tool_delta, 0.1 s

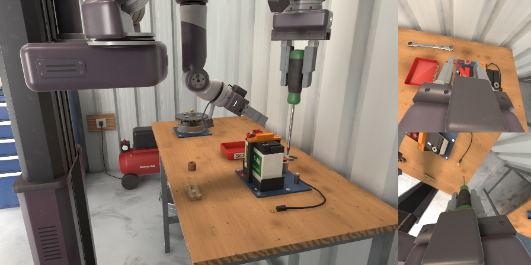R 188 72 547, 0 100 0, 83 0 -56, 30. L 171 214 798, 82 53 20, 24 0 -97, 48. Base. Camera 395, 0 31 95, 100 1 0

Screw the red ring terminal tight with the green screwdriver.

R500500499500500500470 L499501501500500500500 B500500500
